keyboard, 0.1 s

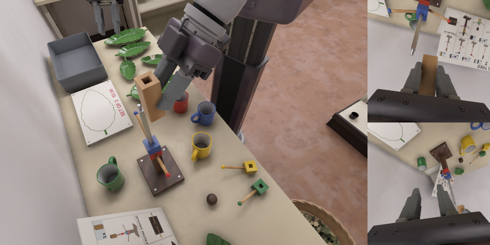R -229 326 562, 5 71 -70, 100 -1 7, 35. L -50 272 245, -54 76 -35, 54 0 -84, 31. Base. Camera 694, -2 82 56, 100 2 0

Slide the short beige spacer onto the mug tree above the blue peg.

L> a8 r2 w4 e1 x10
